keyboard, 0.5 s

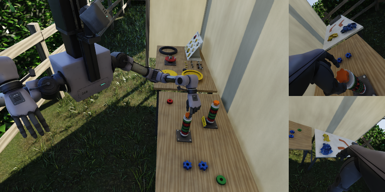R -398 474 443, 0 100 0, 70 0 -71, 96, tips 15 -12 123, 26 105 124, 5 106 125, -16 106 122, -40 102 103. L 305 802 833, 1 100 -1, -13 1 99, 32, tips 18 -14 124, 23 -77 126, 5 -44 66, -12 -42 59, -27 -39 54. Base. Camera 1867, 0 62 79, 100 0 0

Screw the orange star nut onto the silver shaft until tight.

L> r63 w1 q17 z11 thumb -2 3 0 index 0 -4 0 middle 0 0 5 ring 0 1 4 little 0 1 4
